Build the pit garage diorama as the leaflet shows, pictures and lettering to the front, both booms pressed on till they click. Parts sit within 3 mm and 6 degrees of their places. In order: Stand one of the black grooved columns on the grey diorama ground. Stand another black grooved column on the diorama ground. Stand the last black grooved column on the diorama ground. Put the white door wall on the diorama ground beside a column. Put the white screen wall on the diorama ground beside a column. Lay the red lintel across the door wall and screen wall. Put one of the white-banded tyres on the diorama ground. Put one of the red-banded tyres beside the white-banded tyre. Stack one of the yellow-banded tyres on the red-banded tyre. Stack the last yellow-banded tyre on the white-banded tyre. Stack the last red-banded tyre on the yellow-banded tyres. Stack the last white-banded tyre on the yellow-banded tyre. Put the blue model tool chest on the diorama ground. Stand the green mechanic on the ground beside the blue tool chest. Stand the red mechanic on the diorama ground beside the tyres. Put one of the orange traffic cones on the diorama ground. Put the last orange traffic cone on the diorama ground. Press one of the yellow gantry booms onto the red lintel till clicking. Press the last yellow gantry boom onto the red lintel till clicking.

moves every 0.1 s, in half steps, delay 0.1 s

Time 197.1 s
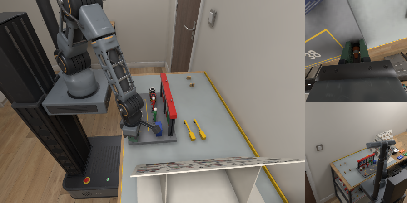C542 R483643349500600500484500401021e451519377

R500500500500500500515
hold
hold
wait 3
R500494500
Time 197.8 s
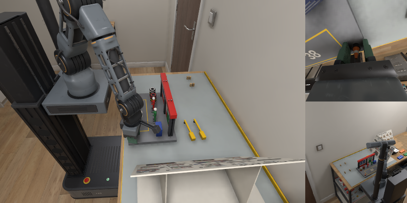C542 R483643349500600500484500401036e451519377

R500476500
R500460500
R500448500
R503440501
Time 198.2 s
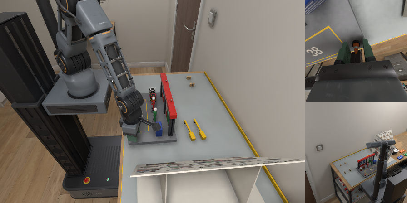C542 R483638349500600500484500401036e448517379

R511424499
R524412494
R548408487
R574412485500506500500
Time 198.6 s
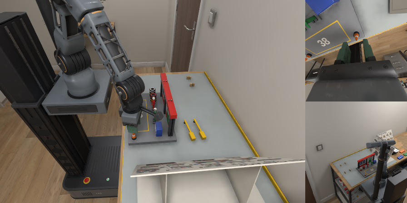C542 R485622348500600500484500401036e441511386

R594426485500518500500
R605444488500530500500
R607464496500540500500
R609482504500550500500
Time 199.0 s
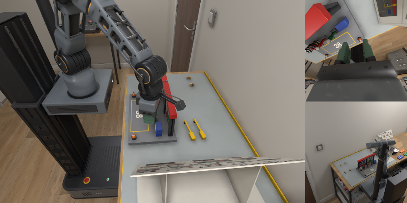C542 R504606345500600500471500404036e444512387

R618502506500560500500
R618524506499564498500
R608548509501562497500
R589568513501560497500
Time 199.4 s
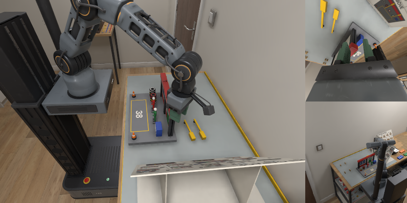C542 R529605346500600500434499425036e460523384

R570592519499558498500
R550608525499554498500
R533608527501546497500
R518596524501536497500
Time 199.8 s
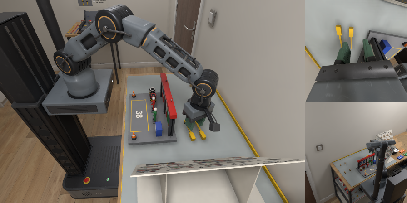C542 R544623350500600500409500459036e474538382

R508572518500524500500
R502546512500512500500
R500520504499504498500
hold
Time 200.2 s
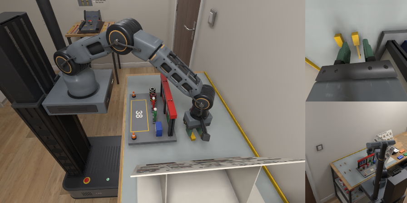C542 R547639354500600500403500478036e479546382

R500500500
hold
R500506500
R500518500
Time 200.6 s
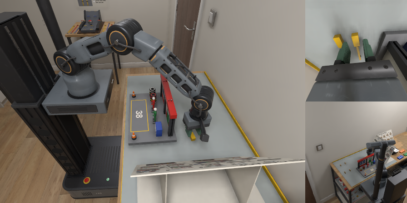C542 R547640354501600500402501478036e479546382

R501528502
R501528502
R500524500501500502500
R500518500
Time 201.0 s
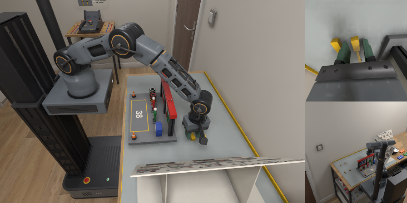C542 R547646354500600500402500478036e480549382

R500512500
R500506500
hold
hold
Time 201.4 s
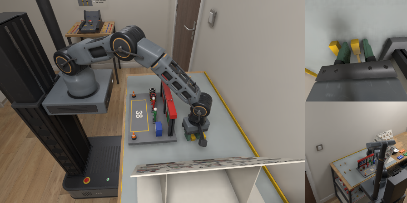C542 R547648354500600500402500478036e481551381

R500498500500500500464
hold
R500500500
hold
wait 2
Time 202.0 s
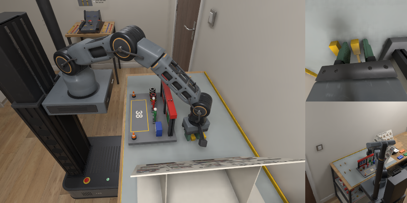C542 R547648354500600500402500478036e481551381

hold
hold
hold
hold
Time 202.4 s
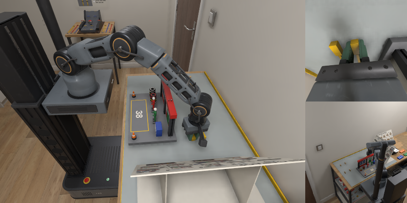C542 R547648354500600500402500478017e481551381

R500498500
R503480501500496500500
R507454501500488500500
R520422503500470500500
R532396505500450500500
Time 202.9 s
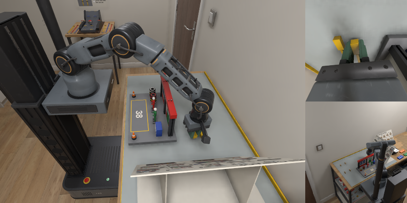C542 R548641354500600500404500471017e480549382

R528382505500434500500
R512380505500426500500
R484386509500424500500
R460398515501424502500
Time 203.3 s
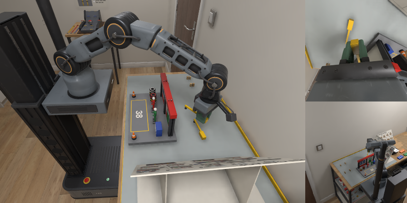C542 R552616355501600500430500428017e477542385

R435422527501424502500
R416446537501426502500
R401474548500432500500
R396496552500440500500
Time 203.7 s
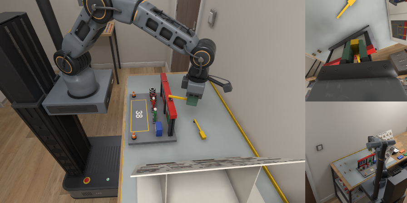C542 R537600362501600500479500402017e464524390

R414512543499454503500
R444520526499472503500
R473518513501488502500
R489508504
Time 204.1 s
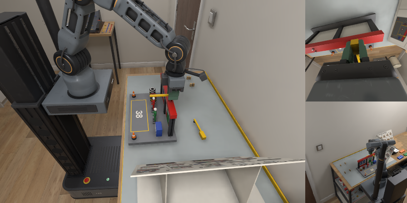C542 R521603370500600499509499400017e451513396

hold
R500502500500500500500
hold
R500504500
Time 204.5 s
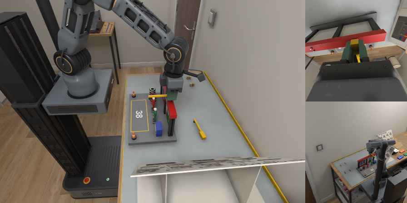C542 R521603370500600500509500400017e450513396

R501508502
R501512502
R501512502
R500510500
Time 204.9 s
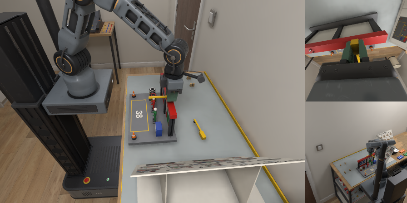C542 R521605370500600500509500400017e451513396

R500510500
R500510500
R500512500
R500512500
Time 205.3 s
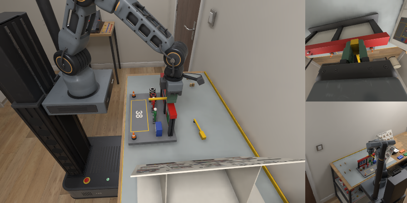C542 R521607371500600500509500400017e452514395

R499516498
hold
R500512500
R500508500
R500504500
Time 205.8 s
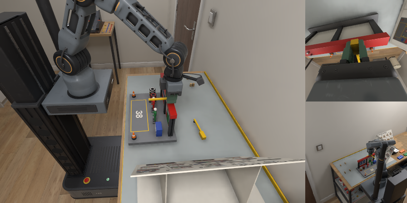C542 R521607370500600500509500400017e452514395

R500502500
hold
hold
R500502500500500500519
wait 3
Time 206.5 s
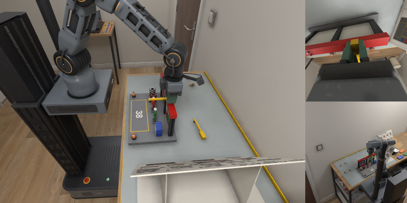C542 R521607370500600500509500400017e452514395

hold
hold
hold
hold
R500494500
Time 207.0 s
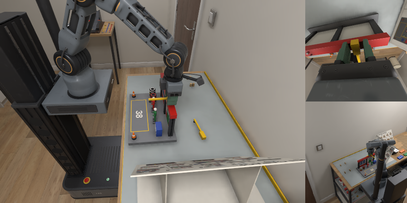C542 R521608370500600500509500400036e452514395

R500476500
R508464498500504500500
R523466492500514500500
R542478486500526500500
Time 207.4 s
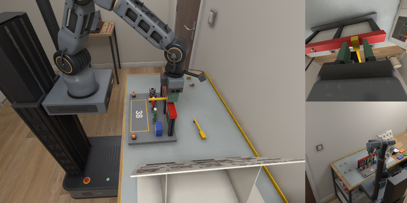C542 R522602370500600500507500400036e451513396

R565498478500542500500
R580520474500556500500
R581542473500568500500
R576558476500572500500
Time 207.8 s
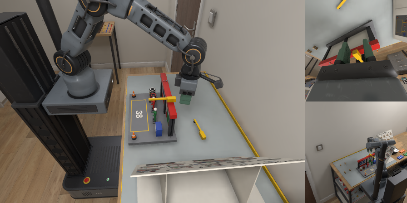C542 R539605364499600500465500406036e465524391

R565566478499572498500
R556574478499574498500
R547582477499574498500
R538590477499572498500
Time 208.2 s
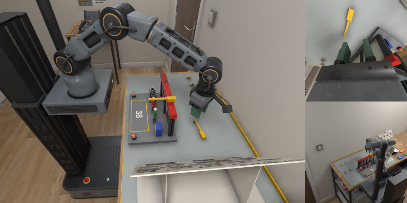C542 R550618360499600500426500433036e474536388

R530596479499566498500
R524588482499556498500
R525566491501538497500
R521540497501520497500
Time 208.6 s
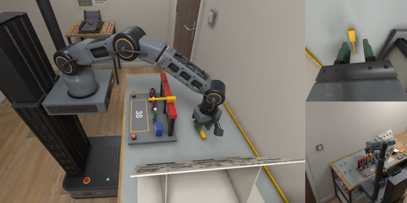C542 R556637356499600500404500473036e483553384

R512516500499508498500
R503504501
hold
hold
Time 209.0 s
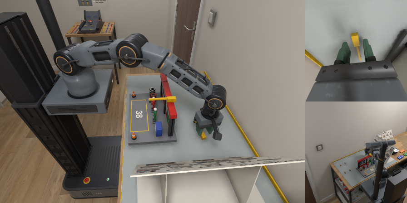C542 R559640356500600500402500479036e485559383

R502512499
R500526500
R500530500
R500526500
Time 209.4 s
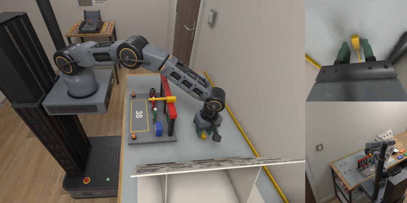C542 R559644356501600500402501478036e485560383

R500518500
R500514500
R500508500
hold
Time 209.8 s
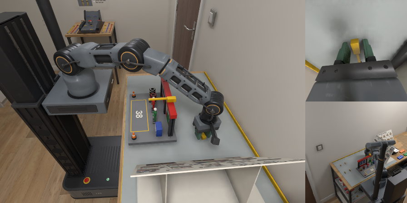C542 R559648356500600500402500478036e486563383

hold
hold
R500500500500500500464
hold
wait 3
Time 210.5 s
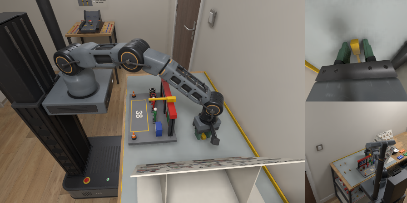C542 R559648356501600500402501478034e486563383

hold
hold
hold
R500488500500498500500
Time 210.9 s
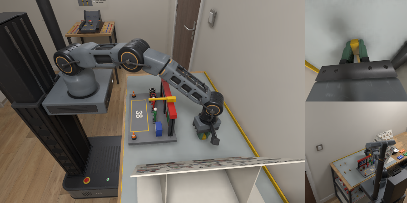C542 R559648356501600500402501478017e486563383

R499466503500494500500
R495438516500484500500
R491416537501470502500
R485402556501456502500
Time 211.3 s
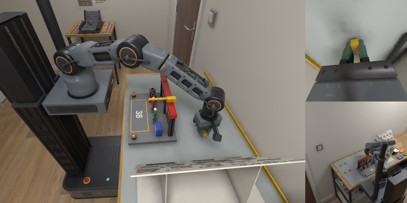C542 R558641357501600500404501472017e485557384

R480400571500446500500
R472402577500438500500
R464406579501430502500
R452412579501426502500
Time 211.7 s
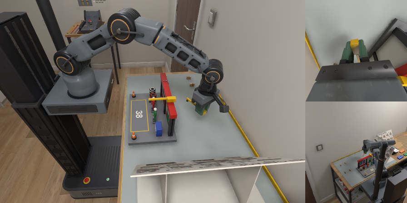C542 R554620371501600500421501438017e478538392

R436422579499428503500
R419438577499428503500
R407458576501430502500
R403480572501438502500
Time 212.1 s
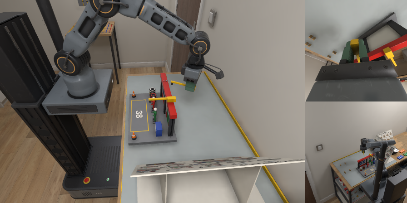C542 R541603389501600499465500406017e463520401

R407500567501448502500
R423514554501462502500
R444518535501476502500
R467514518501486502500
